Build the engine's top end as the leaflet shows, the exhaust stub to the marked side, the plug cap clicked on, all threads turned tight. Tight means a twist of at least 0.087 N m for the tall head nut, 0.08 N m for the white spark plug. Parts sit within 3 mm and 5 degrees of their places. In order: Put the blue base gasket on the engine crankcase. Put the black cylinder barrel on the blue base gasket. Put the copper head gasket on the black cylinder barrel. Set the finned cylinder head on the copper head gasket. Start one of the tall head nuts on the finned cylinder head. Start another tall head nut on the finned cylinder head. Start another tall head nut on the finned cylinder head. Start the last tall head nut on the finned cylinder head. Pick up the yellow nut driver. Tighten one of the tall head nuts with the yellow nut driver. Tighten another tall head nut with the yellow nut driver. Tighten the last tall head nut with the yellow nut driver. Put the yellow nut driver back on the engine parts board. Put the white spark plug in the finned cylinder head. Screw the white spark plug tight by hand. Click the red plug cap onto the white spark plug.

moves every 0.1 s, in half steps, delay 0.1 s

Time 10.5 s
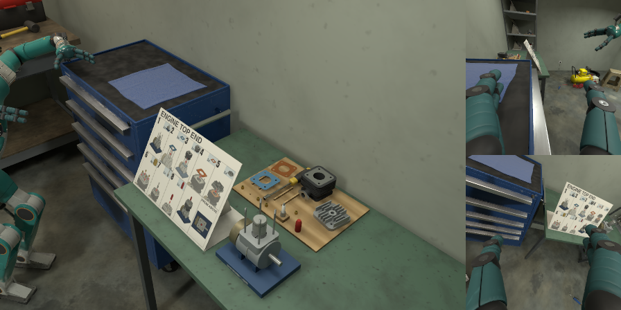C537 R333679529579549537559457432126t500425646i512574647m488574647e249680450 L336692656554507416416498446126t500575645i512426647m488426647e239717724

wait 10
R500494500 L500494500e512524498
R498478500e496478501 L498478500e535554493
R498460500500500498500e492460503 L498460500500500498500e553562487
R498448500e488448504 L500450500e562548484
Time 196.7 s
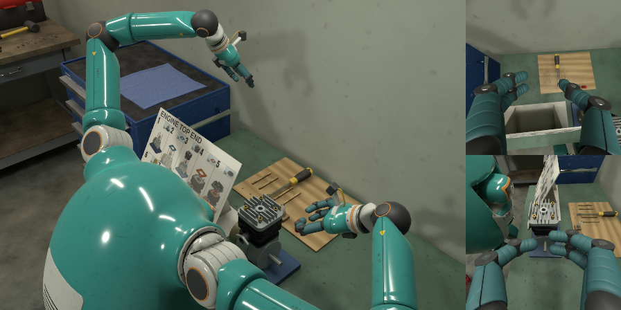C537 R544686427442556559571500570015t500483629i512516630m488516631e553662322 L509653537546584529554500416048t500533646i512468646m488468646e409617533

L520528502499500501500e522508509
R500500500 L538550505499498504500e542512514
L553568507497498506500e556508510
L564582507497498506500
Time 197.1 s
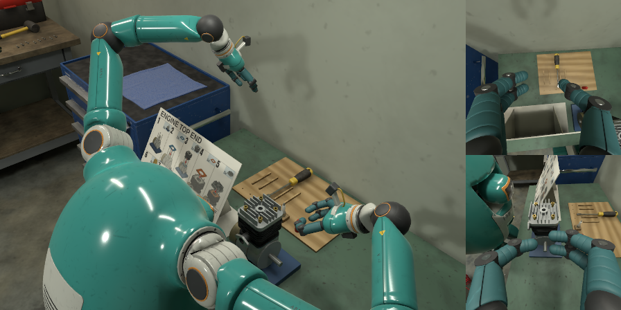C537 R544685427442556559571500570015t500483629i512516630m488516631e553662322 L514658538545585529554500416048t500533646i512468646m488468646e414619535

L567586507496496504500
L567588507496496504500
L566588508496498504500
L566588508497498506500e581524497
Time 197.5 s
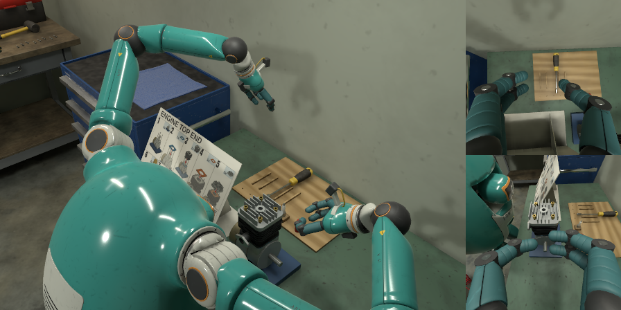C537 R544685427442556559571500570015t500483629i512516630m488516631e553662322 L527677539540588527556500417048t500533646i512468646m488468646e430622536

L566588508497496506500e580528495
L567588507497496503500e582536493
L567586507497498503500
L566590508497498506500
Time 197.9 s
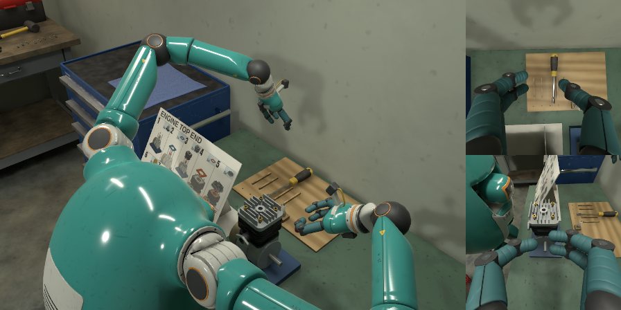C537 R544685427442556559571500570015t500483629i512516630m488516631e553662322 L542696540536590525558500419048t500533646i512468646m488468646e447628535

L566586508496498504500
L564590507496498504500
L561590507497498503500
L554592506
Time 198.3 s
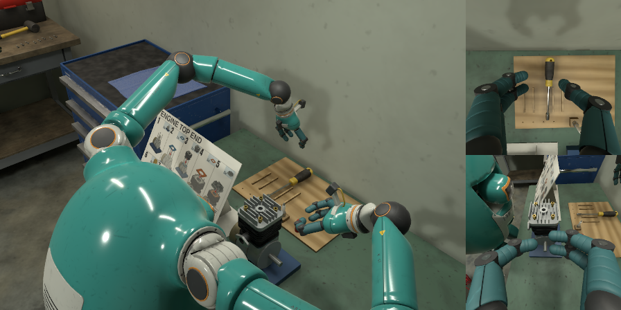C537 R544685427442556559571500570015t500483629i512516630m488516631e553662322 L555715542531592523560500420048t500533646i512468646m488468646e464641533

L547592505501498501500
L534584504
L520572502
L509548502
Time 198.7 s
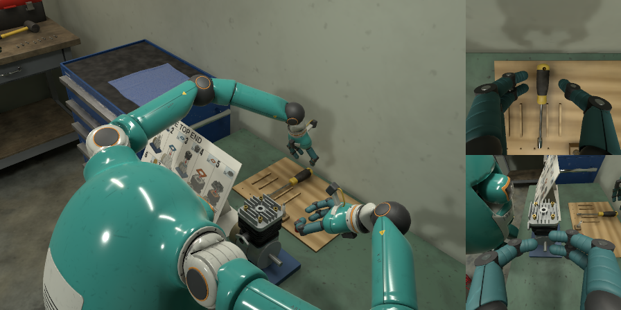C537 R544686427442556559571500570015t500483629i512516630m488516631e553662322 L565735542529593523561500421048t500533646i512468646m488468646e477657527

L501530501
hold
hold
L500500500
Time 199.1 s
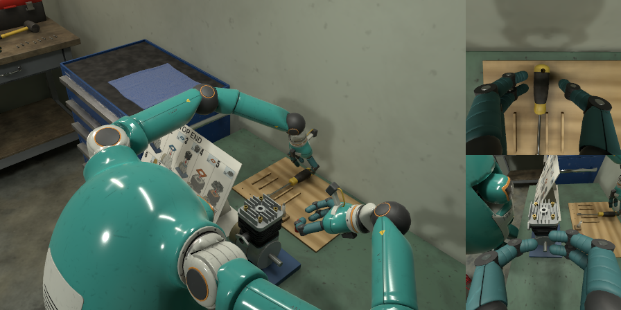C537 R544685427442556559571500570015t500483629i512516630m488516631e553662322 L566742542529593523561500421048t500533646i512468646m488468646e478662526

hold
hold
hold
L499502501
L497508503
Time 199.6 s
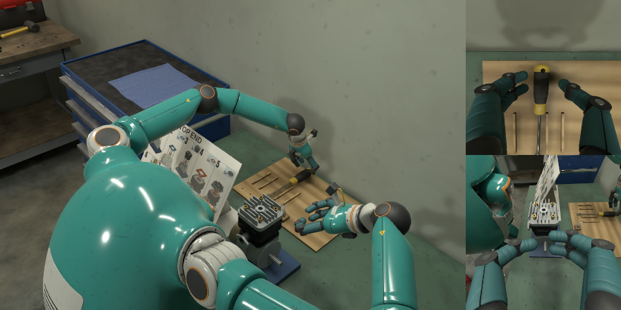C537 R544685427442556559571500570015t500483629i512516630m488516631e553662322 L566743542530593523561500420048t500533646i512468646m488468646e478662526

L494518503
L493524502499500499500
L496528502
L499528501
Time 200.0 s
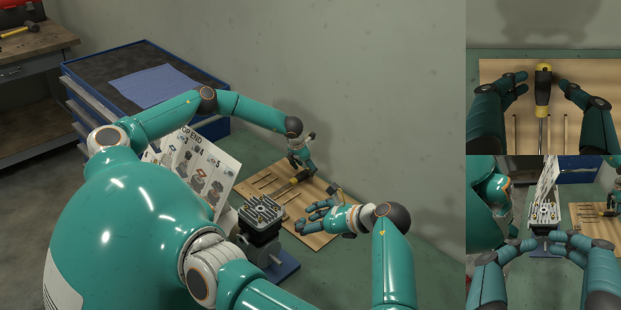C537 R544685427442556559571500570015t500483629i512516630m488516631e553662322 L565746543530593522561500421048t500533646i512468646m488468646e478663527

L500526500
L500520500
L500516500
L501510499
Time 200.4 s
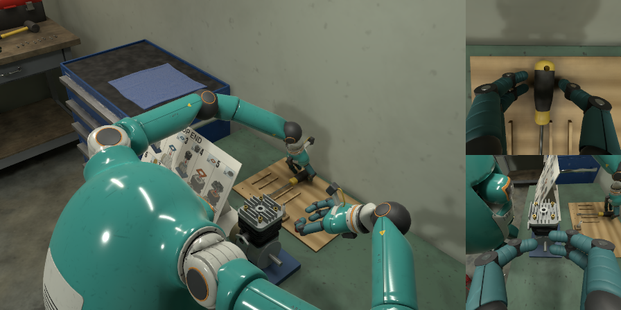C537 R544685427442556559571500570015t500483629i512516630m488516631e553662322 L565752543530593522561499421048t500533646i512468646m488468646e478667527

hold
L500504500
Le503494497
hold
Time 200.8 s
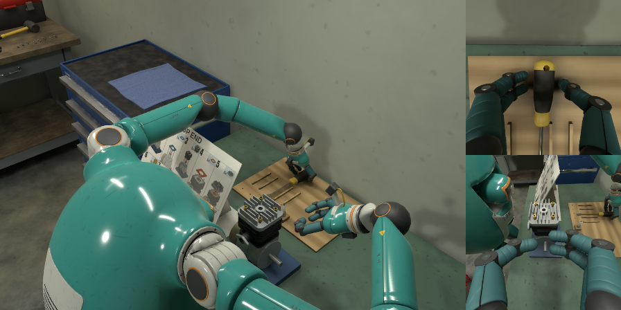C537 R544685427442556559571500570015t500483629i512516630m488516631e553662322 L565752543530593523561500421048t500533646i512468646m488468646e479668526

Lm500500501
Lt500495500i500504500m500504501
Lt500488500i500512501m500511501
Lt500488500i500512500m500512500
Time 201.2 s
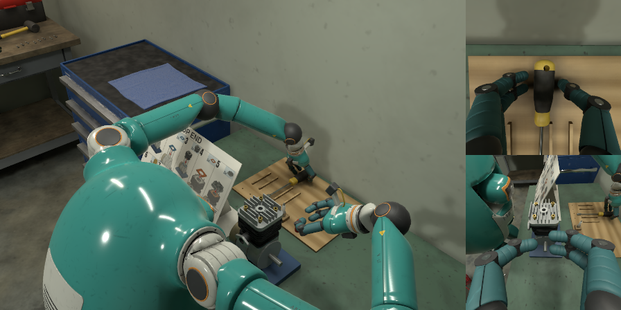C537 R544685427442556559571500570015t500483629i512516630m488516631e553662322 L565752543530593523561500421044t500531646i512470646m488468647e479667526

Lt500487500i500512500m500513500
Lt500501500i500501500m500513500
Lt500497499i500503499m500500499
Lt500495498i500504498m500500499
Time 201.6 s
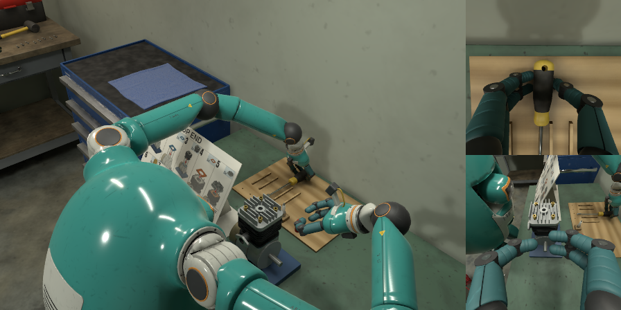C537 R544685427442556559571500570015t500483629i512516630m488516631e553662322 L565752543530593523561500421030t500524647i512477648m488477648e479666526

Lt500492498i500505499m500501499
Li500505499
L499504499t500494499m500503500
hold
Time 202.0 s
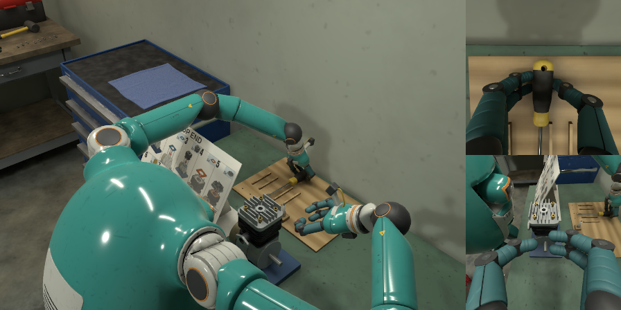C537 R544685427442556559571500570015t500483629i512516630m488516631e553662322 L565752543530593523561500421029t500522646i512477647m488476647e479667526

hold
L499496499
L497486497499500501500
L497466494497500503500
L495450493496500504500
